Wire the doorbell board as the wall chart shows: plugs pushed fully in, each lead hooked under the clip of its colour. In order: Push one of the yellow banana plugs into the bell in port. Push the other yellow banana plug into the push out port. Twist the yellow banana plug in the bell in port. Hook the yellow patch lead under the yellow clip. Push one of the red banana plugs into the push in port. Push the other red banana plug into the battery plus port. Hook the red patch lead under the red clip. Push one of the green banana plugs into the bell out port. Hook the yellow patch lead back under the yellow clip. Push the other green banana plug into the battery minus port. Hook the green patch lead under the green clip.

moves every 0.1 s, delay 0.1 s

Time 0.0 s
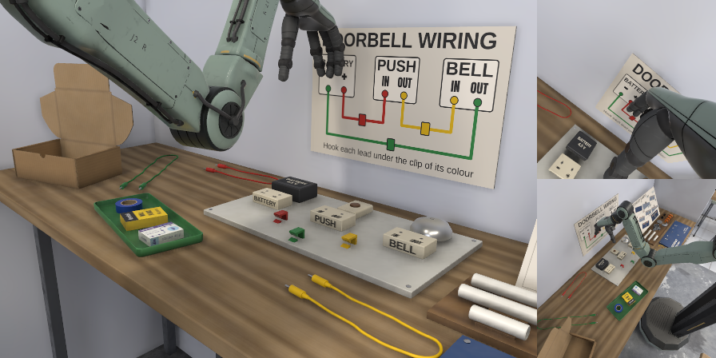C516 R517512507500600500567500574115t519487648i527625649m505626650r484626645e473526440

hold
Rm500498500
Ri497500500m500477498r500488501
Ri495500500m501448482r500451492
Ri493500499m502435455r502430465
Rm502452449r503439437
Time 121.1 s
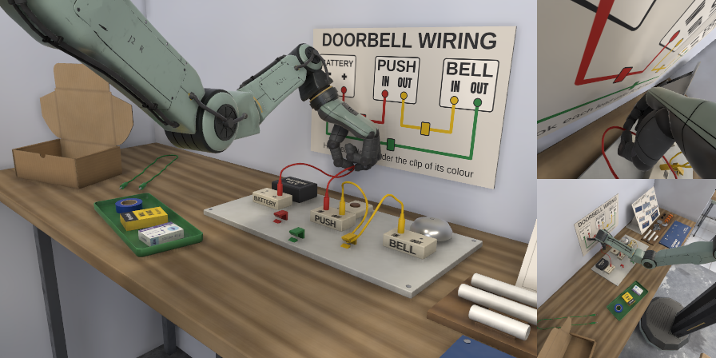C516 R546567505499600500593501464000t522544629i525563631m508553589r487549580e471527441

hold
Rm500500496r500500497
Rm500500496r500500497
Rr500500497
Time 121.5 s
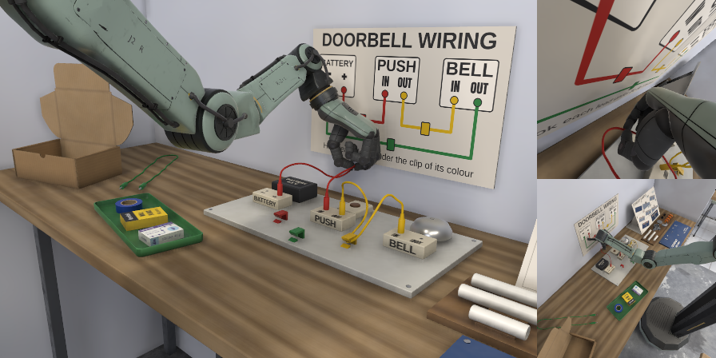C516 R546567505499600500593501464000t522545629i525562631m508553583r487549574e471527441

Rm500500496r500500497
R498496498500497500500r500501497
R493486495500489500500m500500496r500501497
R489478491500482500500m500500497r500501497
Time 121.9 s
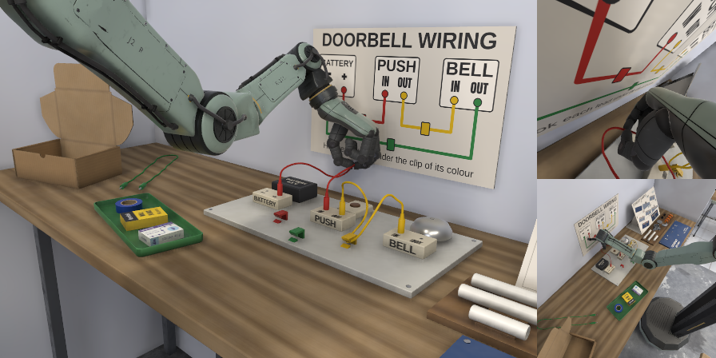C516 R544564505499600500596501472000t522545629i525562631m508553579r487550571e470529439

R486475488500478500500m500501497
R485475486500477500500r500501498
R483476485498476499500r500502499
R481478484496474498500
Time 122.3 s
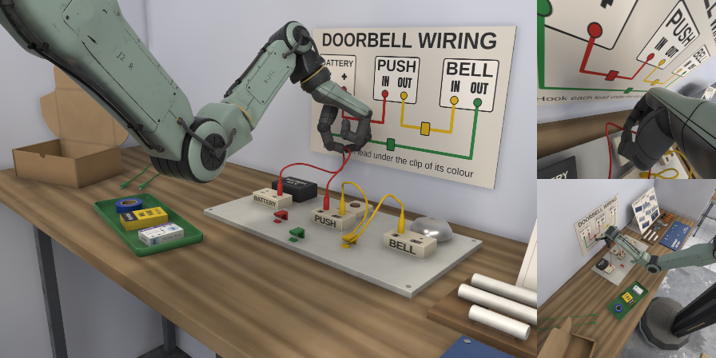C516 R539554500500600500600500501000t522545629i525562631m508554576r487550568e467536432

R480482482495473498500
R479485481493473498500
R479488480493474497500
R479491479493474497500
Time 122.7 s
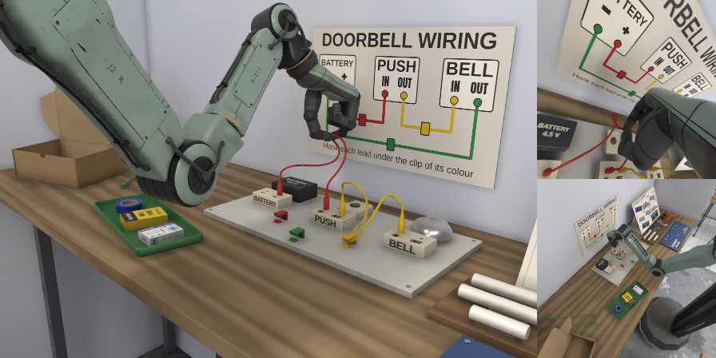C516 R529546490508599492589497546000t522546629i525562631m508554576r487552568e462545423

R478495478493473497500
R477498477493473497500
R475504476493475497500
R475510475494478497500
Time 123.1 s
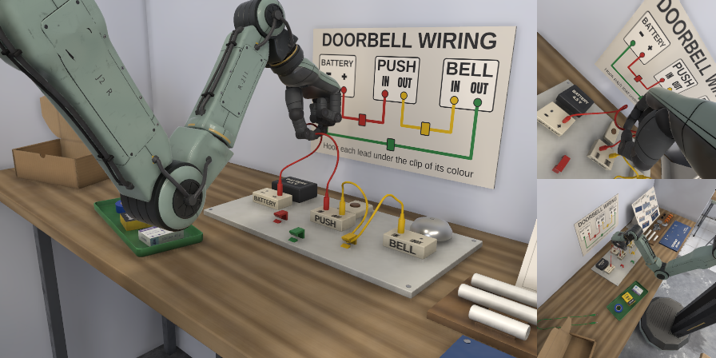C516 R520544481517598488567498574000t522546629i525562631m508554576r487552568e459549416

R474519473495482496500
R473528473496484496500
R475535475497486497500
R478538478497488497500
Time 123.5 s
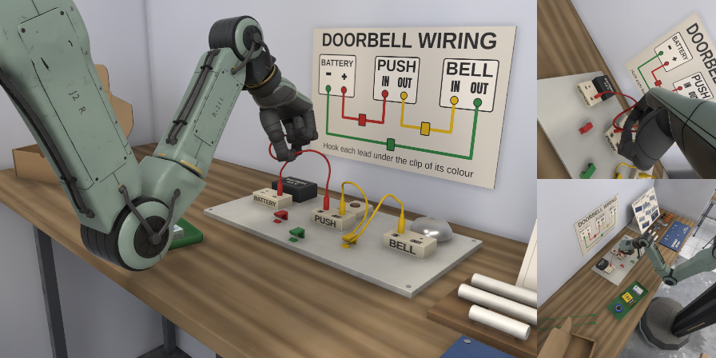C516 R508556468528595487542499591000t522546629i525562631m508554576r487552568e446559397

R483542483499497498500
R488544489500510501500
R494542496501518502500
R500538504501521502500
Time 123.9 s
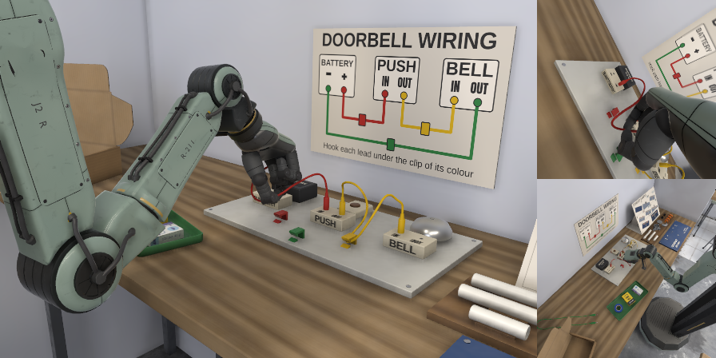C516 R502572463528595485547500588000t522546629i525562631m508554576r487552568e436563385

R504530508501520502500
R506522510501517501500
R504512508501510500500
R501503504500504499500
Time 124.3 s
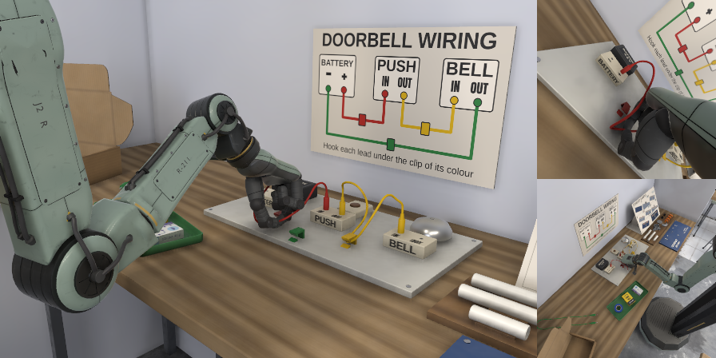C516 R504584467520596479570500571000t522546629i525562631m508554576r487552568e435563385

hold
Rt500505497r499500499
Rt500503498i501496498
R502501501494501495500m500500501r500499501
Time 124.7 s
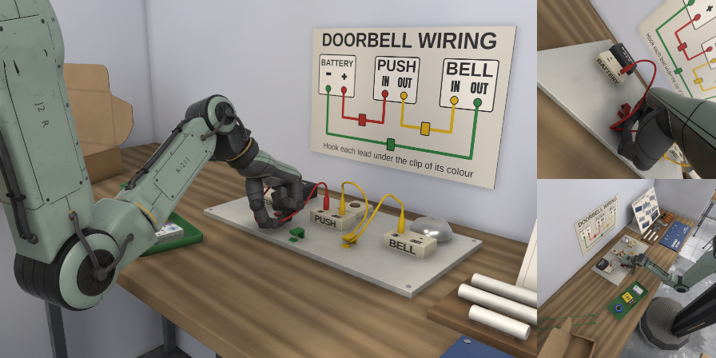C516 R504584467521596479571500570000t522546629i525562631m508554576r486552567e435563385

R504501503488503489500t500503499m500500502r500499502
R506500507490506491500
R510500511495508496500t500505498
R514501513499508499500t500504499m500500499
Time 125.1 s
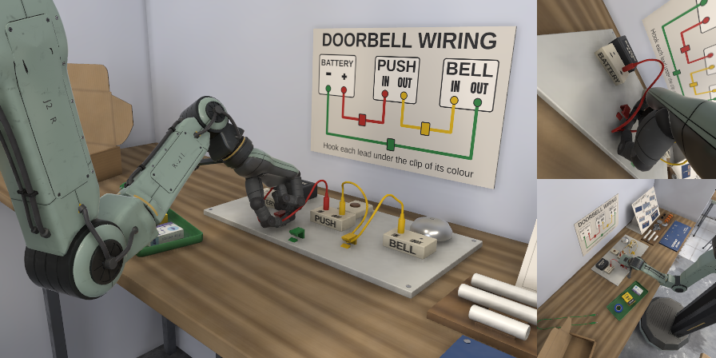C516 R506584468529589466575500566000t522545628i526562630m508554578r486551569e436562390

R514501512500508500500t500503499m500500499
R513501511500508500500t500504498m500499500
R513501512500508500500
R509501509500505500500
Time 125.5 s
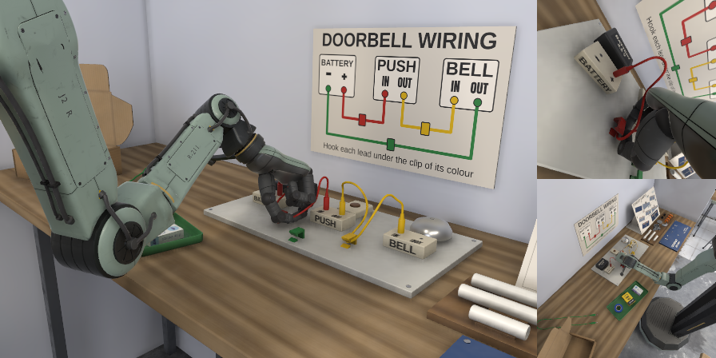C516 R513584474524589462584500554000t522545628i526561630m508553578r486551569e441559402

Rt500504499
hold
Rt500505498i500496498m500501500
Rt501506498i501495497m500501499r500501499
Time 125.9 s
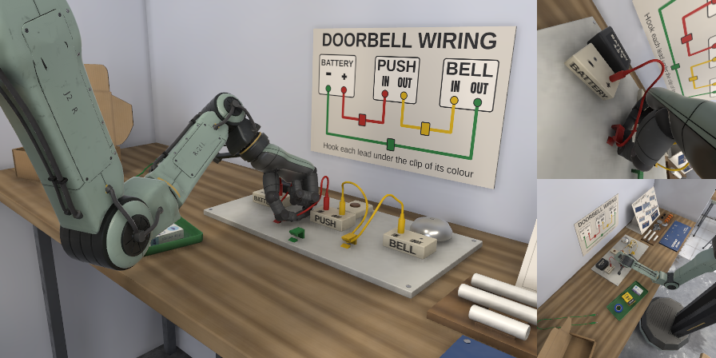C516 R513584475524589462585500553000t522545628i526561630m508553578r486551569e442558403

R495501495501497501500t501507497i501494496
R487500488504492503500m500500499
R482500484505490504500m500500499r500500499
R482500483505490504500
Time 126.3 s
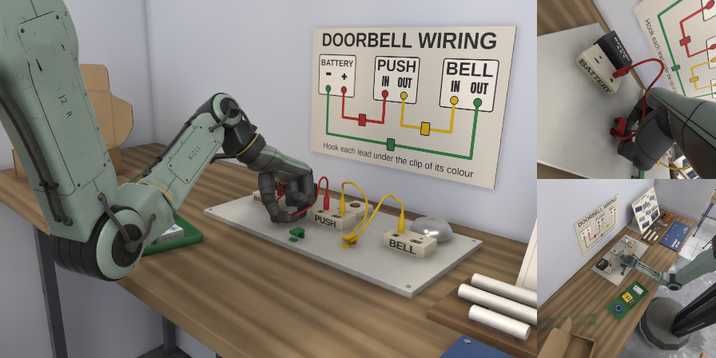C516 R510584472524591467580500559000t523545628i525561630m508554577r486552568e440560398

R490500492504494503500
R499500503503499502500
R505500509501501502500t500506498i501494497
R507500510500501501500t500504499i501496498
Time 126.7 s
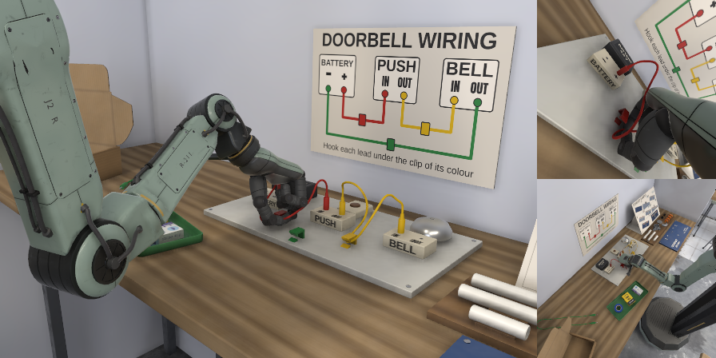C516 R507584470523594474576500565000t523545628i525561630m508554576r486552567e437562391

R508500509t500503499i501497499m500500501r500500501
R509500508m500500502r500499502
R509500508r500499503
R509500509m500499502
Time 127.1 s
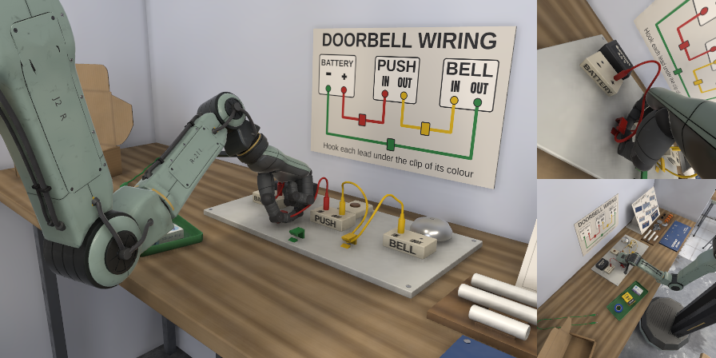C516 R510584474522594474577500564000t522545629i526562631m508554577r486551569e440561395

R506500507
hold
Rm500500501
hold
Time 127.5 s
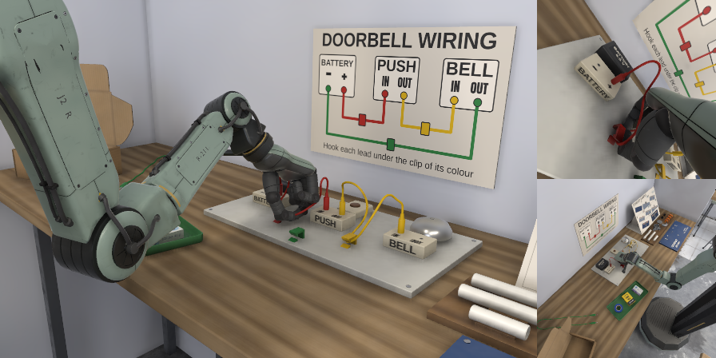C516 R512584476522594474577500564000t522545629i526562631m508553579r486550570e441560398

R500500500
R495500494500499500500
R488500486500498501500
R484499481501497501500
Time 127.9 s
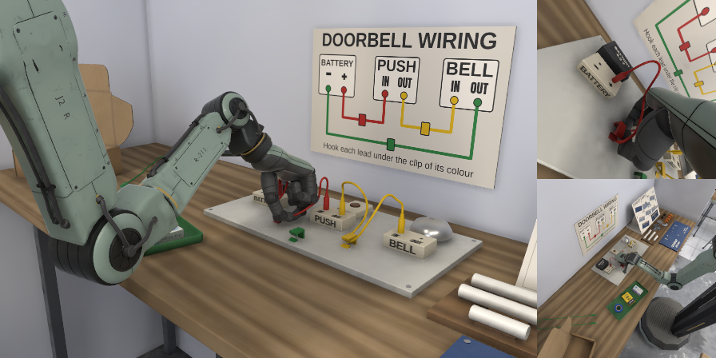C516 R510584473522594475575500566000t522545629i526562631m508553580r486551570e439561394

R484498481501496501500
R485496483501493502500t500504498i500495497m500500499
R487492486502489503500t500505498m500501498r500500499
R487490488503487503500t501506497i501494496m500501497r500501498
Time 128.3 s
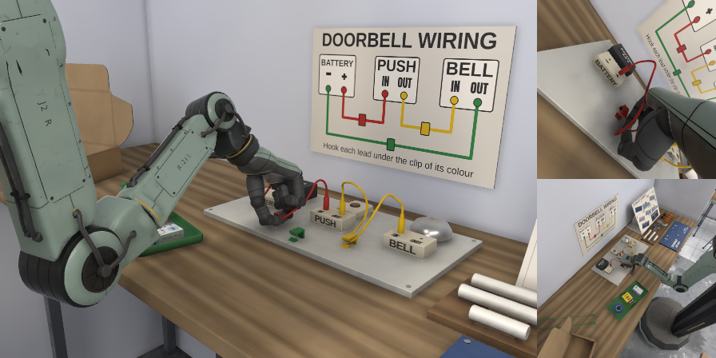C516 R503582466522595480567500574000t522545629i525562631m508553579r486551570e435563385

R488489488502487504500
R492493492501491503500t501503498i501498498m500499501r500500501
R497498498t500495500i499508500m500499506r500498506
Rt500489500i498517500m499499510r501497508
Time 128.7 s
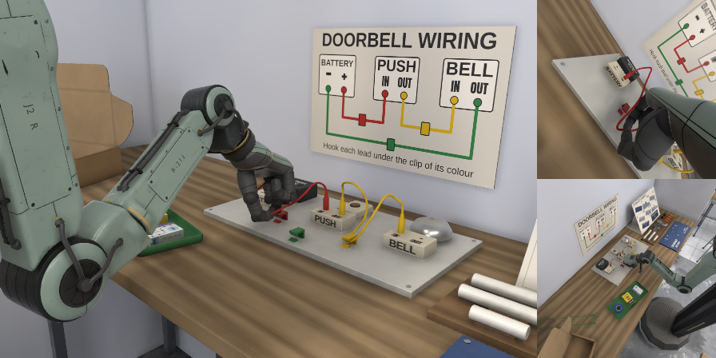C516 R499579463521597485557500582000t523545628i526562630m508553578r486551569e433563381

Rt500487501i497518500m499500511r501497508
Ri498513500r500499506
Rt500496500i499504500m500500503
hold
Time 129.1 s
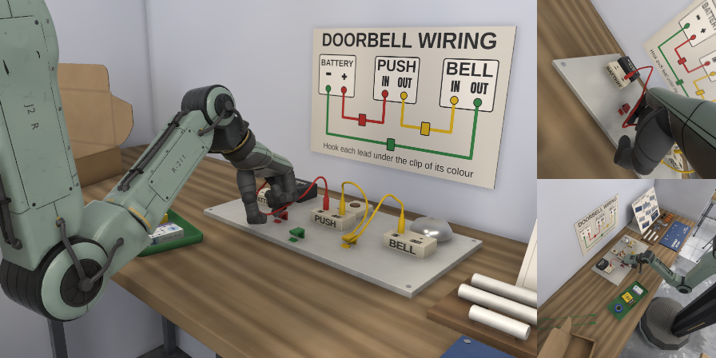C516 R499579463521597485557500582015t522533629i523581630m508553589r487548579e433563381

R500499500
R500490500503504503500
R500478499506508506500
R500467500509511510500
R498461501511514512500
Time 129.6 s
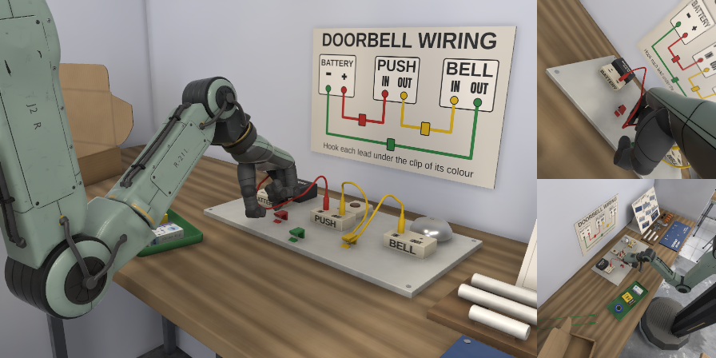C516 R499574463516598488562499578015t522532628i523580630m508552589r486548580e434563383

R497461501512516512500
R496465502512517511500
R496474501512519509500
R497483501513520506500
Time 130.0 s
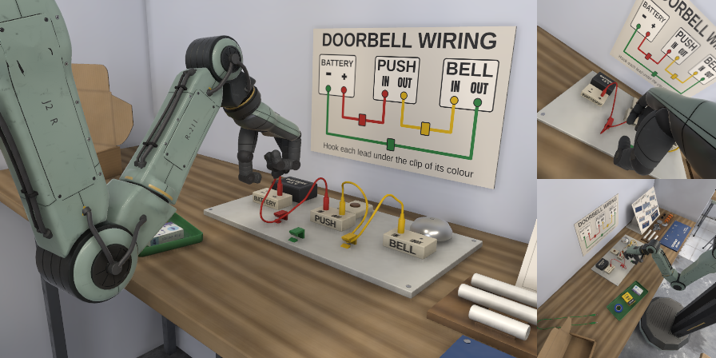C516 R497556465497600508581498559015t522532628i523580630m508552589r486548580e441562390

R497488500514521505500
R496490500514522505500
R496490500513522504500
R496490501513521504500
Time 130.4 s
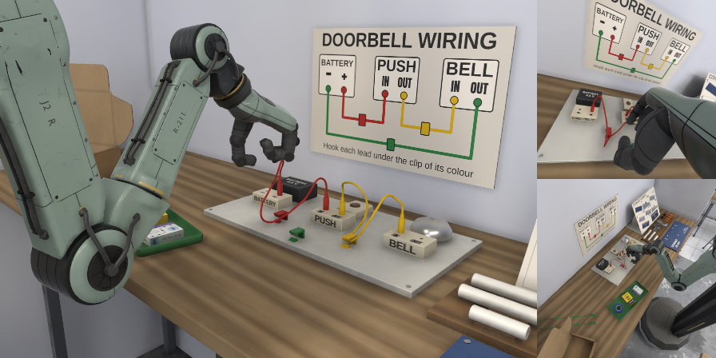C516 R495551465495596528595496532015t522532628i523580630m508552589r486548580e438562388

R495490502514521504500
R494491502513521504500
R496494501509514503500
hold
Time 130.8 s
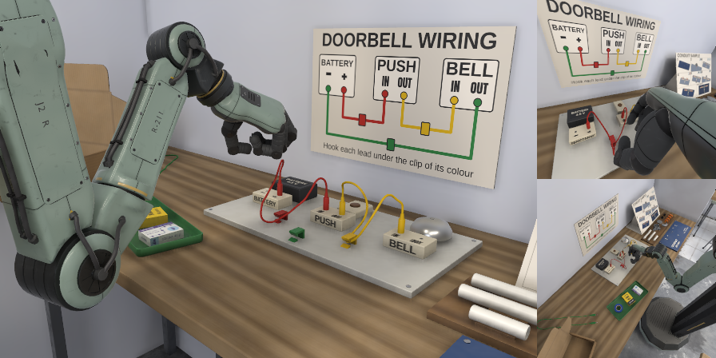C516 R493547467501588548600499499015t522532628i523580630m508552589r486548580e435563385

hold
hold
hold
R498513501502506499500
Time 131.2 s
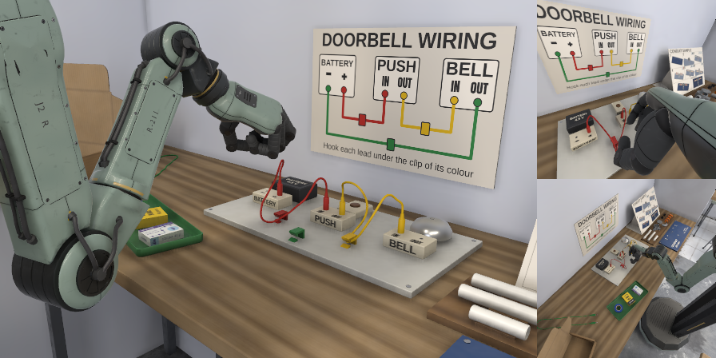C516 R493546467503586550600500495015t522532628i523580630m508552589r486548580e434563385

R497526501505512499500t500503499i500497499m500500499r500500499
R497533502507517498500t500501500i500499500m500500501r501500500
R497534503509521497500t500502500i500498500m500500499
R497535504510522496500t500500501i500500501m500500501
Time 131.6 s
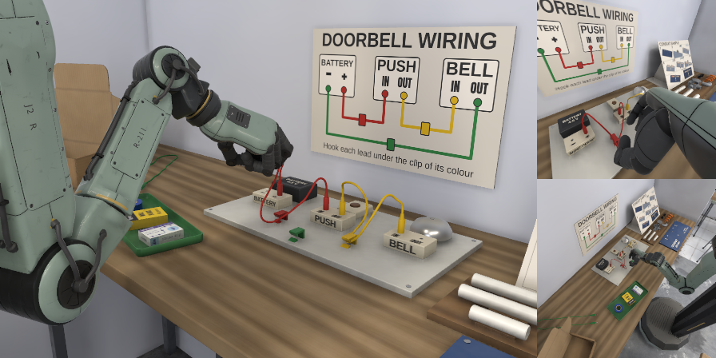C516 R493555468512583554598499479013t522534628i523579630m508552589r486548579e430563377

R499534506509521497500
R501533508507517498500r499500500
R503530509505511499500
R504524509503506500500
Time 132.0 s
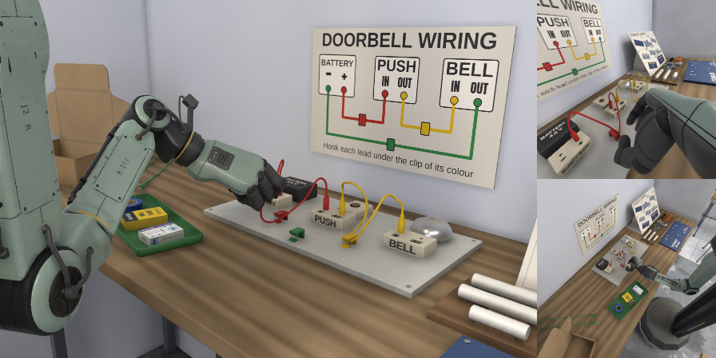C516 R493570471534575557587499450013t522534629i523579631m508552590r487548580e428563373

R505516508501502500500t500501500i500498500
R503508505t500505500i501494500
hold
Ri501494500
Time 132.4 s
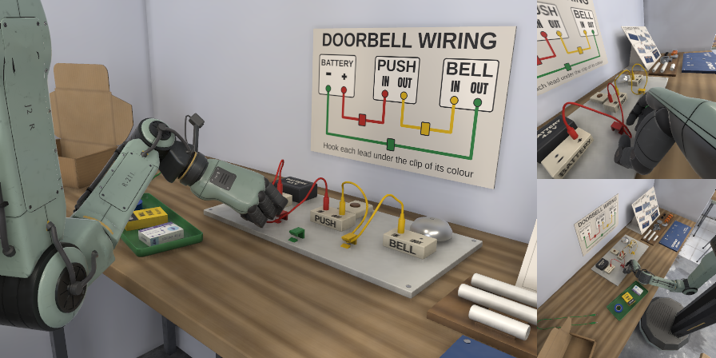C516 R495578474537573558584500445008t522537629i524576631m508552590r486548580e429563374

Ri501494500
Ri501494500
Rt499501500i500494500
Rt500503500i500494500
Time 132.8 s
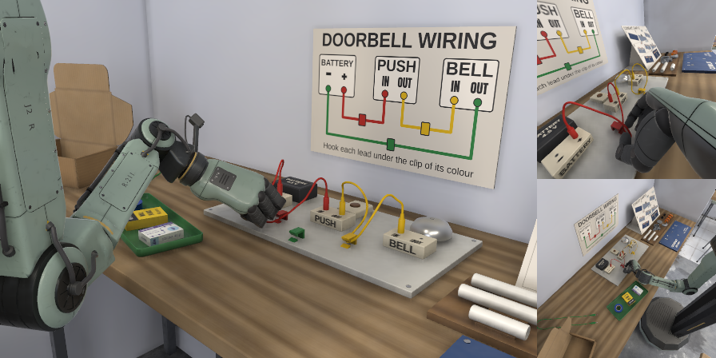C516 R495578474537573558584500446003t522539629i525569631m508552590r486548580e429563374

Rt500504500i500495500
Rt500505500i501494499
Rt500505499i501494498
Rt500505499
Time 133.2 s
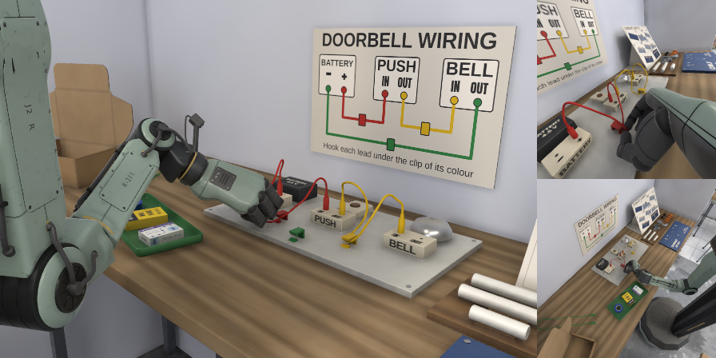C516 R495578474537573558584500446000t522543629i525563632m508552590r486548580e429563374

Rt500502499i500499499
Rt500503498i501497498m500500499
Rt500506497i501494496m500500496r500500497
R500500500499498500500t501508496i502492495r500500496
R499501502494489501500m500500496
R498502503490480502500i501493496m500500496r500500496
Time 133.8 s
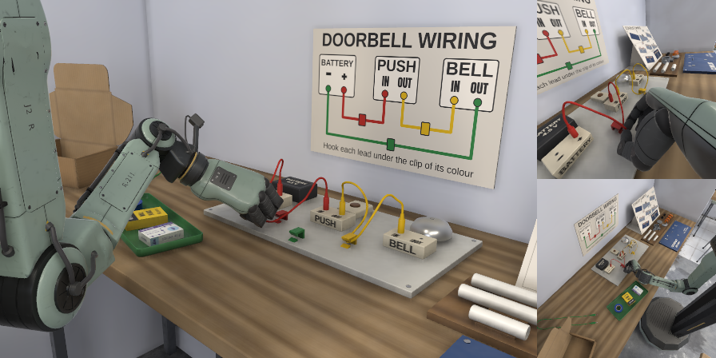C516 R495578474532576557588499452000t523545628i526561630m508552586r486548576e429563373

R499502503488476503500t500506497m500500496
R499502504488475503500m500500496r500500497
R499502505488475502500m500500496r500501497
R499503505488475502500m500500496r500501497
